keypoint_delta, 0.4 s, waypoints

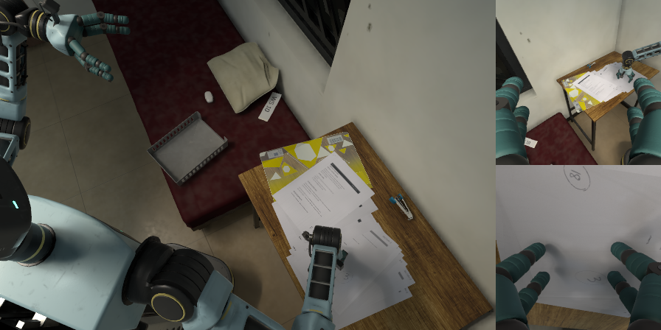R 209 1033 112, 18 96 -20, 73 0 68, 68, tips 19 -42 131, 19 42 131, -19 42 131, -19 -42 131. L -323 523 533, 94 32 -13, -17 9 -98, 112, tips 19 66 131, 19 -66 131, -19 -66 131, -19 66 131. Camera 1814, -4 91 41, 100 4 0

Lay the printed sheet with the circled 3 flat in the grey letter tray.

R499504499496502499504500504t500499500i500500500m500500500r500499500 L499500500501500500501500500
